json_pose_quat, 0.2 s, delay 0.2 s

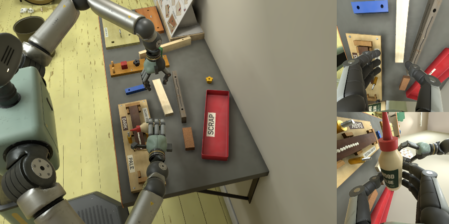R 488 0 146, 25 95 -17, 17 13 98, 36, tips 0 -28 145, 23 25 146, 0 26 146, -23 26 146. L 560 230 155, 0 0 -100, 99 -11 0, 55, tips 0 37 145, 23 -36 147, 0 -36 147, -23 -36 147. Base. Camera 340 -758 1132, 17 63 -76, 95 -31 -5
{"right": {"position": [0.488, 0.000, 0.146], "rotation": [0.039, 0.147, 0.750, 0.644], "gripper": 0.036, "thumb": [0.000, -0.028, 0.145], "index": [0.023, 0.025, 0.146], "middle": [0.000, 0.026, 0.146], "ring": [-0.023, 0.026, 0.146]}, "left": {"position": [0.560, 0.230, 0.155], "rotation": [0.002, -0.744, -0.669, 0.001], "gripper": 0.055, "thumb": [0.000, 0.037, 0.145], "index": [0.023, -0.036, 0.147], "middle": [0.000, -0.036, 0.147], "ring": [-0.023, -0.036, 0.147]}, "base": [0.000, 0.000, 0.000]}

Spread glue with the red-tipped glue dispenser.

{"right": {"position": [0.511, -0.056, 0.119], "rotation": [-0.133, 0.435, 0.648, 0.611], "gripper": 0.021, "thumb": [0.000, -0.010, 0.139], "index": [0.023, 0.017, 0.144], "middle": [0.000, 0.017, 0.144], "ring": [-0.023, 0.017, 0.144]}, "left": {"gripper": 0.056, "thumb": [0.000, 0.038, 0.145]}}
